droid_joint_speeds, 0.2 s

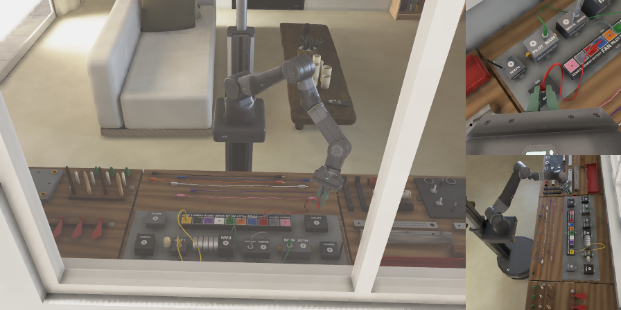R joints -41 63 60 -35 54 95, 686 327 142, 40 -27 -87, -56 -83 0, 11. Torso joints 524. Base. Camera 1991 12 1422, -78 -2 -63, -3 100 0

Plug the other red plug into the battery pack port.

[-0.04, 0.24, 0.21, -0.63, -0.40, 0.44, 1.00, 0.000, 0.000, 0.000, 0.00]
